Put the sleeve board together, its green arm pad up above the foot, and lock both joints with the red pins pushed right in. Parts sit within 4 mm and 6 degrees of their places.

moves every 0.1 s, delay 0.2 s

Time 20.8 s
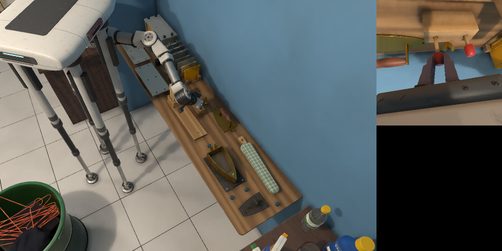C554 R517792503545575549426500567018e448727551

R486485495491489493500
R482496493490487491500
R481500492489486491500
R481503492489485491500
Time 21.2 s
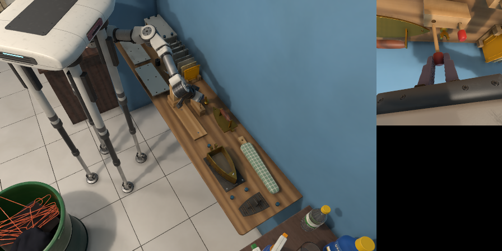C554 R513782501545576548419511558018e448722554

R481503492489485491500
R481504492489486491500
R482503492488486491500
R482503493488486491500
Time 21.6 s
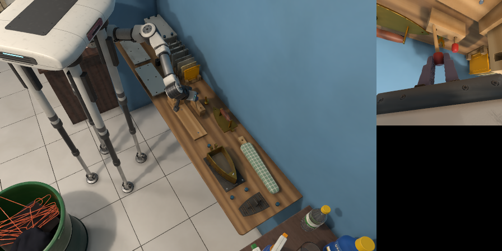C554 R506783498545577546413528540018e448722555

R481503492489485491500
R481503492489485491500
R482503492489486491500
R482503494489486491500
